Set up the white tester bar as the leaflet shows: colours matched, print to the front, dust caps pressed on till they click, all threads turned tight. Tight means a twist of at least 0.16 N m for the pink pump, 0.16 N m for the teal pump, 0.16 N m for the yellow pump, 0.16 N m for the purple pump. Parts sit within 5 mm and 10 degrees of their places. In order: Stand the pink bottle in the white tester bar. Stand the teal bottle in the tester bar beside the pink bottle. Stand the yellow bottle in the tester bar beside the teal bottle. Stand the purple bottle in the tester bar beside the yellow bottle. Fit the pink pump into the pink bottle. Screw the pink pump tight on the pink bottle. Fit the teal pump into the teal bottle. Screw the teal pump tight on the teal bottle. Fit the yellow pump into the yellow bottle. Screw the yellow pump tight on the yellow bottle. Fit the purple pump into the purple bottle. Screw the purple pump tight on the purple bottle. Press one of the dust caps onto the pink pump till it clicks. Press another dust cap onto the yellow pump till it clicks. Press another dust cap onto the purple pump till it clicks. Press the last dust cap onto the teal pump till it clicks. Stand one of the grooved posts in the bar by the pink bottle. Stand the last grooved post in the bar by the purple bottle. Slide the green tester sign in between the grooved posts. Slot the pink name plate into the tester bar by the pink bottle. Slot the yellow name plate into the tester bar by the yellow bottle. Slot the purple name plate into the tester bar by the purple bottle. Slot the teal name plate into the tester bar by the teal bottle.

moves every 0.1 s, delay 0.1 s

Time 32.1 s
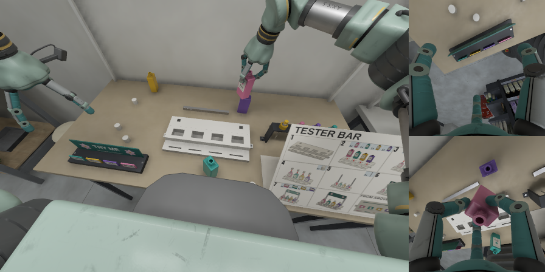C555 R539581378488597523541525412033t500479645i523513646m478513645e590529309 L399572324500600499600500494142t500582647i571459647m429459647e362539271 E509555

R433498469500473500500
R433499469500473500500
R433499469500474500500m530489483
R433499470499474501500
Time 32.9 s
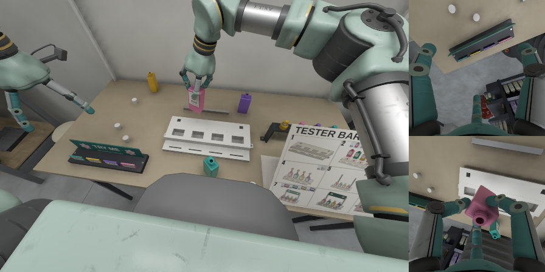C555 R492582358477597510585525453033t500479644i523513646m478513645e564528316 L399572324500600499600500494142t500582647i571459647m429459647e362539271 E509555

R460511481500487501500
R473523487500489501500
R484534491500490501500
R494545495500490500500i469488482m531489482
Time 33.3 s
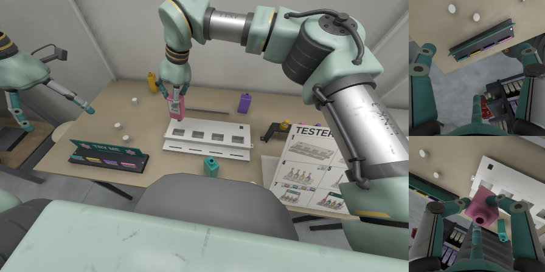C555 R472586349475597505593525473033t500479645i523513646m478513645e551531317 L399572324500600499600500494142t500582647i571459647m429459647e363539271 E509555

R499550497501490500500e495539505
R501544498e498533503
R500531498500497501500t500514494i470488483m530489483e497526502
R501515499
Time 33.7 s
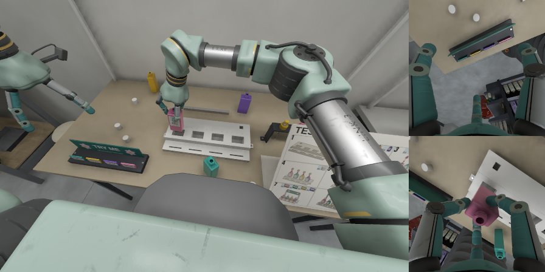C555 R470604348475597502596525485033t500479645i523513645m478513645e550543318 L399572324500600499600500494142t500582647i571459647m429459647e362539271 E509555

hold
Ri469488482m531489482
hold
hold
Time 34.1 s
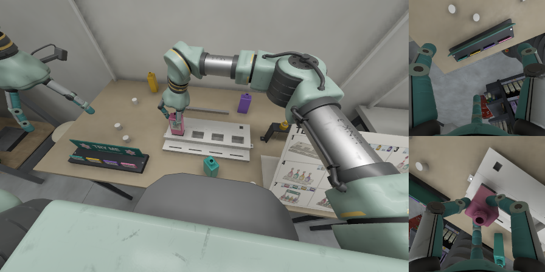C555 R470608348474597502595526485033t500479645i523513645m478513645e550546318 L399572324500600499600500494142t500582647i571459647m429459647e362539271 E509555

R498501499501499497500i469489483m531489483
R496504500501499494500
R496506500
R499507499500500497500
R501511499
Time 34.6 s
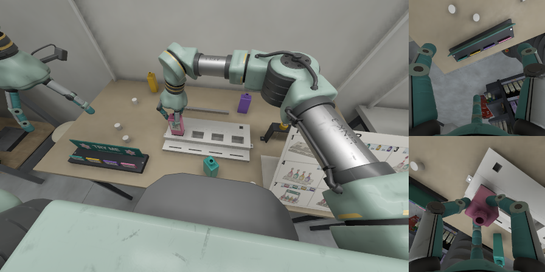C555 R469609348478598502597522486033t500479645i523513646m478513645e545546318 L399572324500600499600500494142t500582647i571459647m429459647e362539271 E509555

R501514498t500513495m531490483
R501516498
R501514498
R501509499
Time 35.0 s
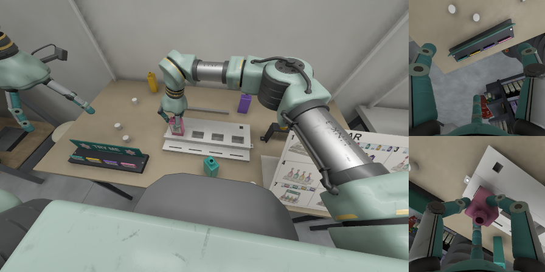C555 R469615348480598502597520486033t500479645i523513646m478513645e545549318 L399572324500600499600500494142t500582647i571459647m429459647e362539271 E509555

hold
hold
hold
hold
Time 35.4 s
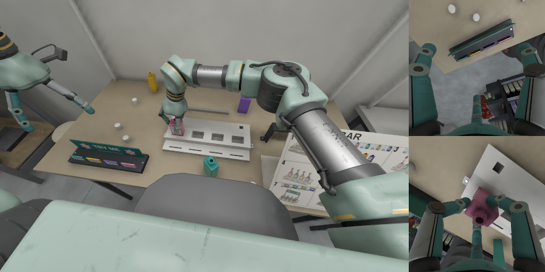C555 R469617349480598502597520486033t500479645i523513646m478513645e545550318 L399572324500600499600500494142t500582647i571459647m429459647e362539271 E509555

Rt500506497i483494493m516494493
Rt500499500i499500500m501500500
Rt500499500i501501500m499501500
Rt500498500i502501500m498501500
Rt500497500i502501500m498502500
Rt500490500i506504500m494504500
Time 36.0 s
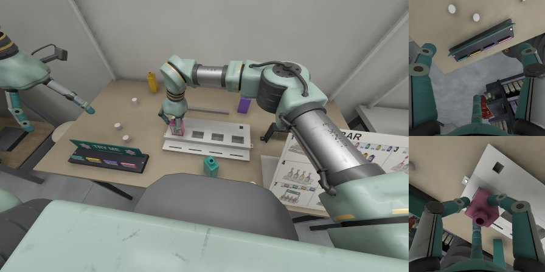C555 R469617349480598502597520486039t500477645i526515646m475514646e544550318 L399572324500600499600500494142t500582647i571459647m429459647e362539271 E509555

Rt500488501i508505501m492505501
Rt500490501i505503501m495503501
Ri502501500
hold
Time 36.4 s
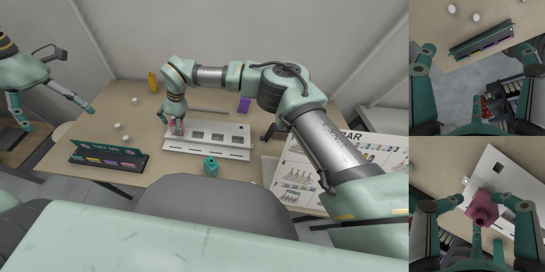C555 R469617349480598502597520486057t500465646i532519647m468519647e545550318 L399572324500600499600500494142t500582647i571459647m429459647e362539271 E509555

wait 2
R501492498t500497500i502501500m498501500
R501483498
R501466499500501500500t500498500
R501452499500502500500
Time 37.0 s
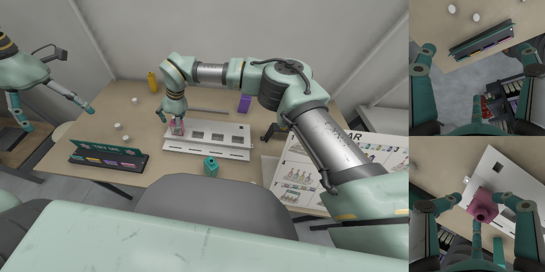C555 R469614348480598502597520486062t500461646i533519646m467520647e545549318 L399572324500600499600500494142t500582647i571459647m429459647e362539271 E509555

R501442498500505499500
R501440497500508498500
R503448494500510497500
R506458491500509498500
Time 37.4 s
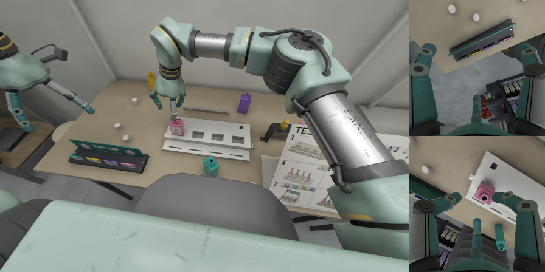C555 R469594348482598503596519479062t500461646i534519646m466520647e544536317 L399572324500600499600500494142t500582647i571459647m429459647e362539271 E509555

R511471486499508498500
R516478482499508498500
R521486476499510498500
R526492470499512497500
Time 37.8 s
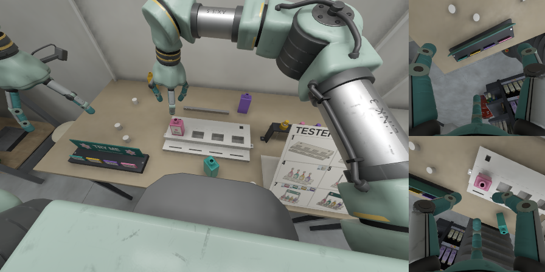C555 R473583343485599505594516468062t500461646i534519646m466520647e547526315 L399572324500600499600500494142t500582647i571459647m429459647e362539271 E509555

R534496460498515496500
R541498451498519495500e537495498
R546499445497521495500
R547499444497522495500
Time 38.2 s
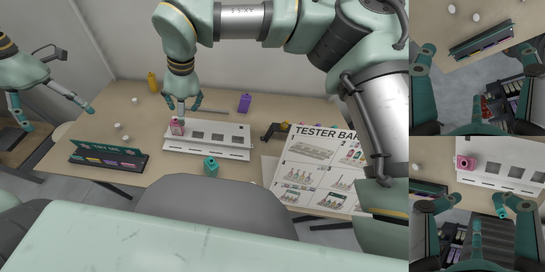C555 R486582329491599506586511449062t500461646i534519646m466520647e559523314 L399572324500600499600500494142t500582647i571459647m429459647e362539271 E509555

R543500449496520496500
R537503457497517497500
R528509467497513497500
R521515475497510498500
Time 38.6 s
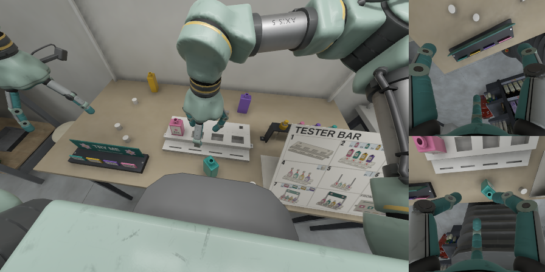C555 R501583311496600504571506430062t500461646i534519646m466520647e572522313 L399572324500600499600500494142t500582647i571459647m429459647e362539271 E509555

R514524483497509498500
R509532489498508498500
R505542494498509498500
R502548496498508498500
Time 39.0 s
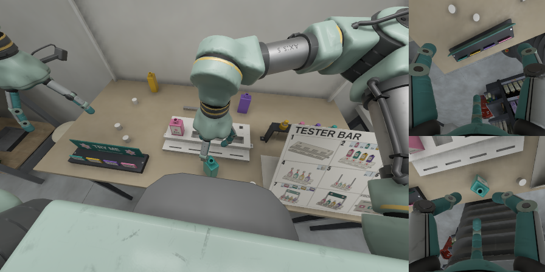C555 R506593306499600501562502422062t500461646i534519646m466520647e576528314 L399572324500600499600500494142t500582647i571459647m429459647e362539271 E509555

R501543497499506499500
R501531498
R501515499
R501505499
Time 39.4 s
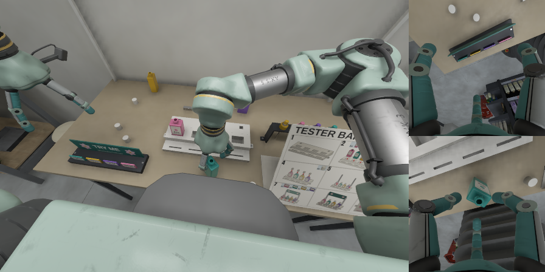C555 R506608305501600500557500418062t500461646i534519646m466520647e575539316 L399572324500600499600500494142t500582647i571459647m429459647e362539271 E509555

hold
R501499499
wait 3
R501499499
hold
R501499500
hold
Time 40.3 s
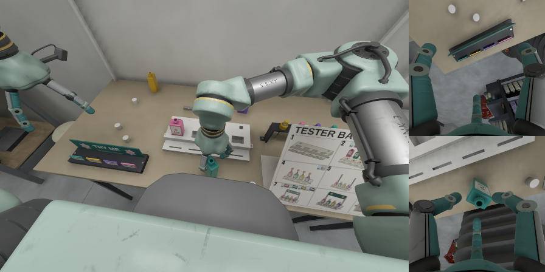C555 R506608305500600500557500418062t500461646i534519646m466520647e575540316 L399572324500600499600500494142t500582647i571459647m429459647e362539271 E509555

R501499499
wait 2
R500506498
R500514498
R501522497
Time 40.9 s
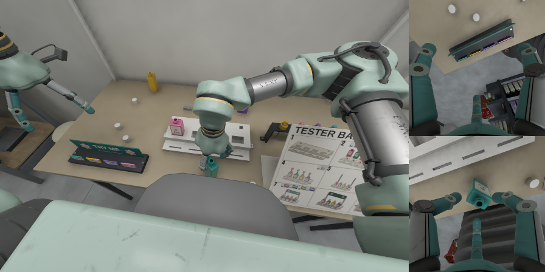C555 R506609305500600500557500418062t500461646i534519646m466520647e575541316 L399572324500600499600500494142t500582647i571459647m429459647e362539271 E509555

R501524498
R501521498
R500515499
R501507499
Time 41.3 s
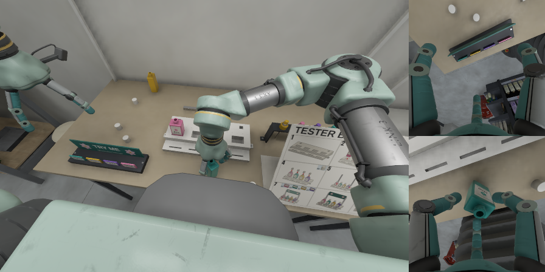C555 R506617305500600500557500418062t500461646i534519646m466520647e574547317 L399572324500600499600500494142t500582647i571459647m429459647e362539271 E509555

hold
hold
hold
Rt500505500i496498500m505497500
hold
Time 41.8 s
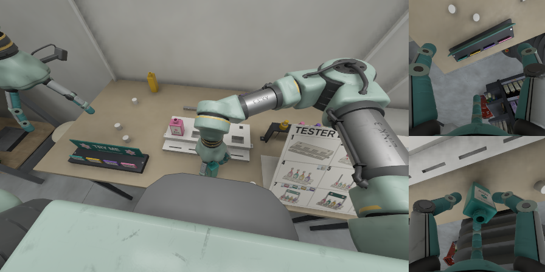C555 R506620305500600500557500418062t500461646i534519646m466520647e574548317 L399572324500600499600500494142t500582647i571459647m429459647e362539271 E509555

Rt500505500i496498500
Rt500505500i496498500m505497500
Rt500504500i496498500m505497500
Rt500504500i496498500m505497500
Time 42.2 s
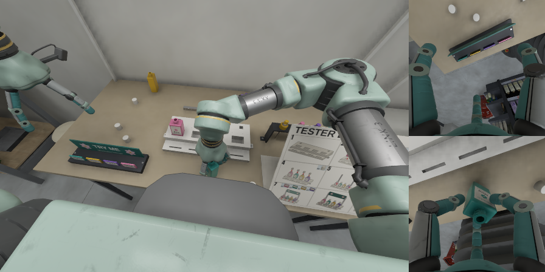C555 R506620305500600500557500418048t500468646i528517646m473516647e574548317 L399572324500600499600500494142t500582647i571459647m429459647e362539271 E509555

Rt500504500i496498500m505497500
Rt500504500i497498500m505497500
Rt500504500i501500500m501500499
Rt500504499i494497498m507496497
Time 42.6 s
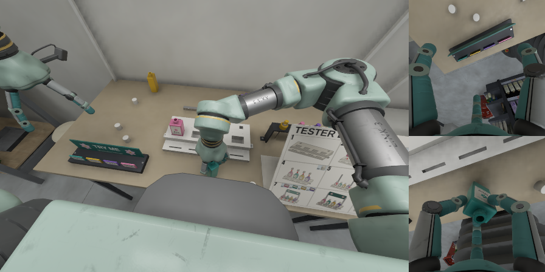C555 R506620305500600500557500418041t500472647i526515647m476514647e574548317 L399572324500600499600500494142t500582647i571459647m429459647e362539271 E509555

Rt500512495i482490492m518490491
Rt500520491i472484485m527484485
R501496498t500521490i471484484m529484483
R502490498m528486483
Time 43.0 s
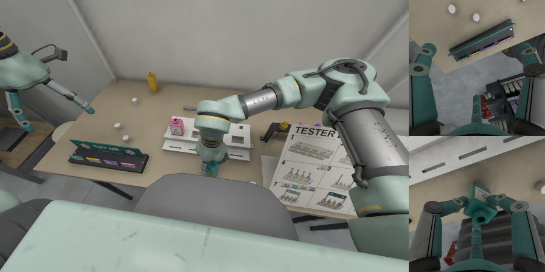C555 R506620305500600500557500418035t500475646i524513646m478511646e574548317 L399572324500600499600500494142t500582647i571459647m429459647e362539271 E509555

R508479497
R516467495
R526455493i471486484
R533445490500502500500
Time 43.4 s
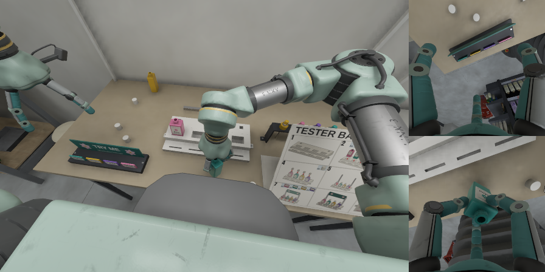C555 R510611304500600500557500418035t500476645i524513646m479511646e577544316 L399573324500600499600500494142t500582647i571459647m429459647e362539271 E509555

R537439489499509500500
R537438489499519500500
R533442490499526500500
R526450493500528500500m529487484
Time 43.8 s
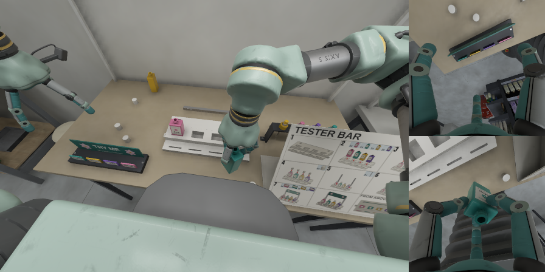C555 R523590301500600500544500410035t500476645i524513646m478511646e590530309 L399572324500600499600500494142t500582647i571459647m429459647e362539271 E509555

R517459496500526500500
R508466499500523500500
R498474502499521499500
R489482506499519499500
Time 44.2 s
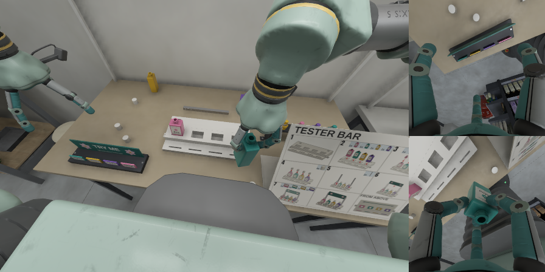C555 R528575300500600500513500401035t500476645i524513646m479512646e598521303 L399572325500600499600500494142t500582647i571459647m429459647e362539271 E509555

R479492509500521500500i470487484
R471499512500525500500
R464506514500531500500
R457512517500538500500
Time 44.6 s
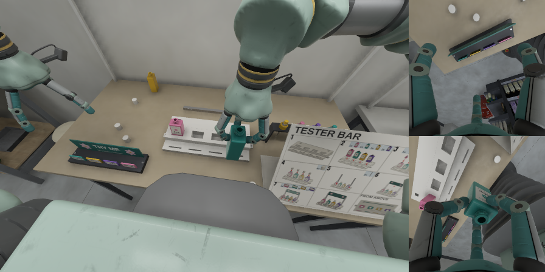C555 R520572304500600500483500401035t500477645i524513646m478512646e591518306 L399572325500600499600500494142t500582647i571459647m429459647e362539271 E509555

R454517518501542500500
R454518518501543500500
R460517517501540500500
R467517517500535501500e467523512
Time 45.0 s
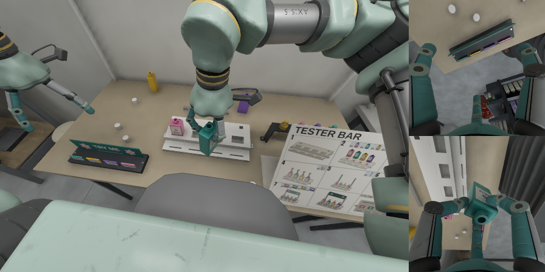C555 R503579311501600499436500423035t500477645i524513646m478512646e575523313 L399573324500600499600500494142t500582647i571459647m429459647e362539271 E509555

R475517520501531501500i470487484m530487483
R481519522501529501500
R486520526501528500500
R491521529500528500500
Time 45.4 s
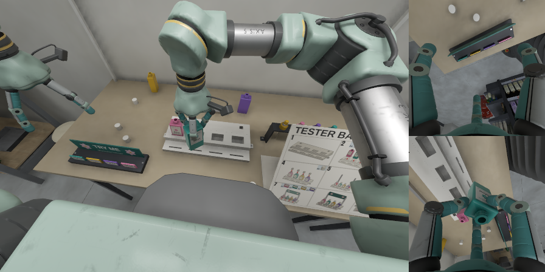C555 R493586319500600500411500455035t500477645i524514646m478512646e564531316 L399573324500600499600500494142t500582647i571459647m429459647e362539271 E509555

R497524534500529500500
R503527539501530500500
R508530542501530500500
R511531543501527500500t500518491i469488483m530488483
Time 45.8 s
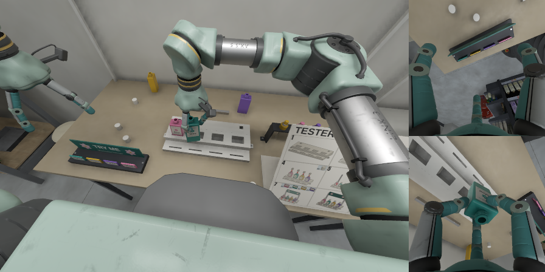C555 R492596332501600499400501491035t500477645i524514646m478512646e561538318 L399573324500600499600500494142t500582647i571459647m429459647e362539271 E509555

R510529535501520501500
R507525522501511501500
R504517509
R502508502501501500500
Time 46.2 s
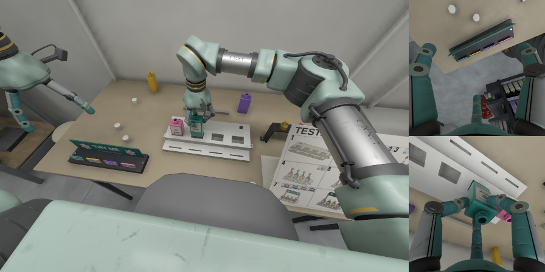C555 R495607344500600499401500514035t500477645i524514646m478512646e561547318 L399573324500600499600500494142t500582647i571459647m429459647e362539271 E509555

hold
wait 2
Rt500517492m531488482
R501500499500500501500
R502503498501499503500
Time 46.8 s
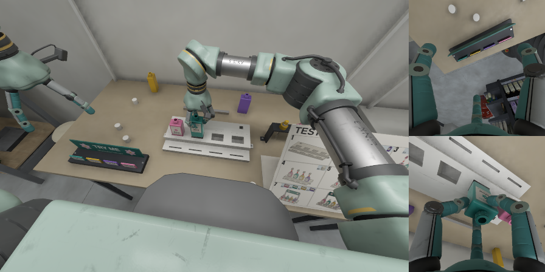C555 R495608345500600500401500515035t500477645i524514646m478512646e561548318 L399573324500600499600500494142t500582647i571459647m429459647e362539271 E509555

R503505498
R502507498501499502500
R501509499
R501513499
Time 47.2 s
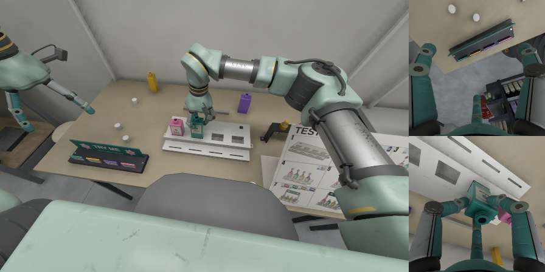C555 R495610345497600501401497514035t500477645i524514646m478513646e563551318 L399573324500600499600500494142t500582647i571459647m429459647e362539271 E509555

R501515499t500516493m531489483
R501516499
R501512499
hold
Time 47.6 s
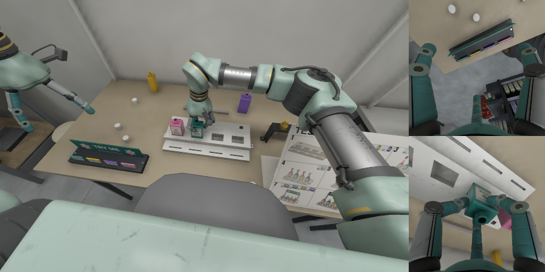C555 R495616345497600501401497514035t500477645i524514646m478513646e563554318 L399573324500600499600500494142t500582647i571459647m429459647e362539271 E509555

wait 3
Rt500508497i483493493m517494493
Rt500501500i499500500m501500500
Rt500499500i501501500m499501500
Rt500497500i502501500m498501500
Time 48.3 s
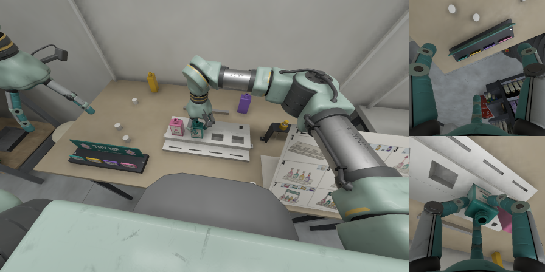C555 R495617345497600501401497514037t500476645i525515646m477513646e563555318 L399573324500600499600500494142t500582647i571459647m429459647e362539271 E509555

Rt500496500i502501500m498501500
Rt500491500i506504500m492505500
R501499498t500491501i507504500
Rt500493501i504502500
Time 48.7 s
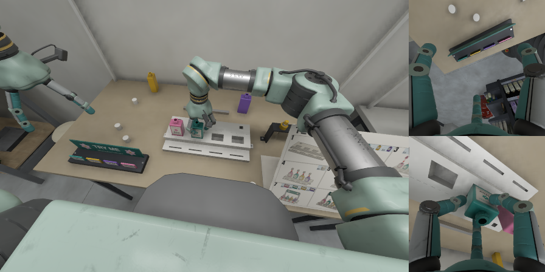C555 R495618345497600501401497514050t500469645i530517646m472516647e563556318 L399573324500600499600500494142t500582647i571459647m429459647e362539271 E509555

hold
hold
Rt500499500
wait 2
R501493499
R501485499
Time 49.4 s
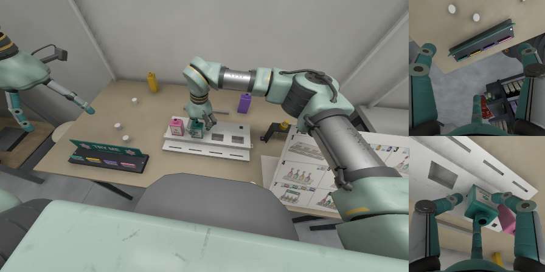C555 R495618345497600501401497514058t500464646i532519646m468519647e563556318 L399573324500600499600500494142t500582647i571459647m429459647e362539271 E509555

R501469499
R501456499
R501441499500501500500
R501433498500502500500
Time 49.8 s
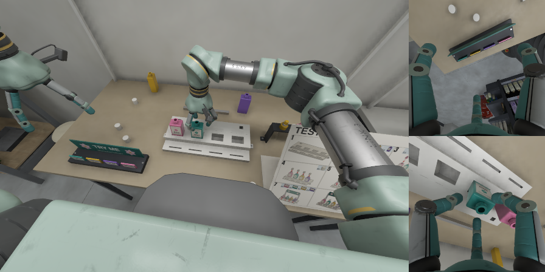C555 R495608345497600501401497514058t500464646i532519646m468519647e563549318 L399573324500600499600500494142t500582647i571459647m429459647e362539271 E509555

R501429498500503500500
R502431497500504500500
R505439496500504500500
R509447495500504500500
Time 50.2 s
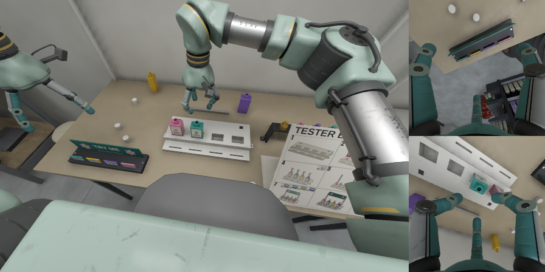C555 R496587345497600501401497517058t500464646i532519646m468519647e562532317 L399573324500600499600500494142t500582647i571459647m429459647e362539271 E509555

R515455493
R519460492500503500500
R524466489499503499500
R528471487499503499500
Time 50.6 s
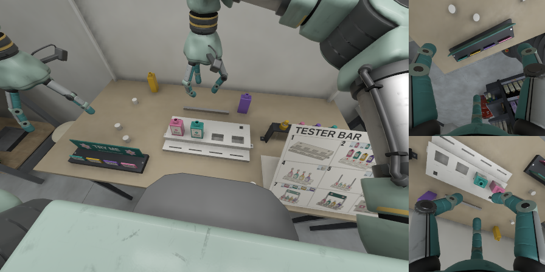C555 R500566343497600501402497521058t500464646i532519646m468519647e565520313 L399573324500600499600500494142t500582647i571459647m429459647e362539271 E509555

R532477486500503500500
R536482484500503500500e531494491
R543487482500504500500
R550490479499504499500
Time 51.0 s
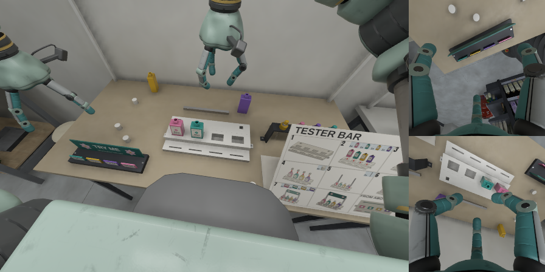C555 R511557338498600501403497525058t500464646i532519646m468519647e575514309 L399573324500600499600500494142t500582647i571459647m429459647e362539271 E509555

R557494475499505499500
R563497472499506499500
R566498471500506500500
R567498471500506500500
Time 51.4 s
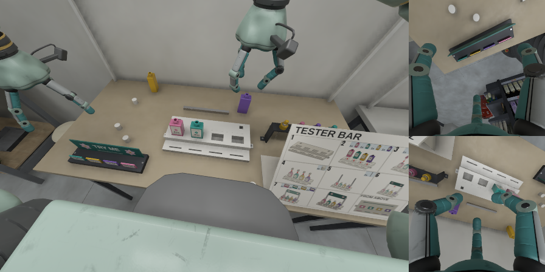C555 R531555330498600501405498531058t500464646i532519646m468519647e594514302 L399572324500600499600500494142t500582647i571459647m429459647e362539271 E509555

R566499471499506499500
R566499471499506499500
R566499472499506499500
R567499472499506499500
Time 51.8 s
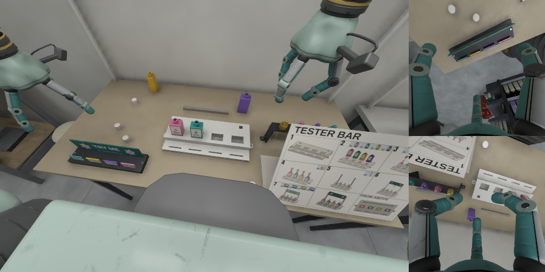C555 R555555320499600501408498539058t500464646i532519646m468519647e615516288 L399572324500600499600500494142t500582647i571459647m429459647e362539271 E509555

R567499471499506499500
R567499471499506499500
R566499471500505499500
R566499472500505499500
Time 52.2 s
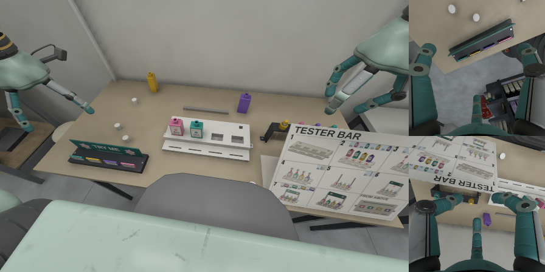C555 R580554310499600500411499546058t500464646i532519646m468519647e632519268 L399572325500600499600500494142t500582647i571459647m429459647e362539271 E509555

R566499472500505499500
R566499472499505499500
R564499472499504499500
R560499474499503499500
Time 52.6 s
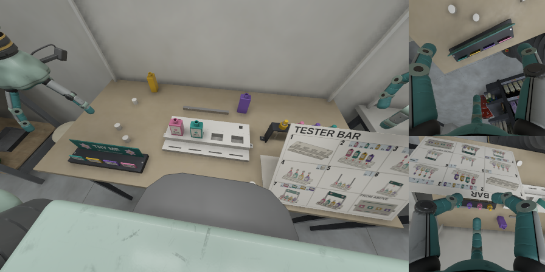C555 R605555300499600500414499551058t500463646i532519646m468519647e641524247 L399572325500600499600500494142t500582647i571459647m429459647e362539271 E509555

R549502479500503499500e506508467
R536505485
R520510491
R508513496
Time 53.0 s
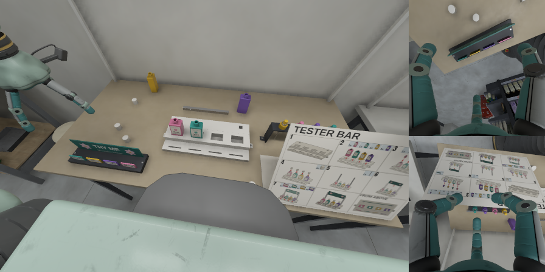C555 R623556292499600500416499555058t500463646i532519646m468519647e644528233 L399572325500600499600500494142t500582647i571459647m429459647e361539271 E509555

R501510499
hold
R500500499500501500500
hold
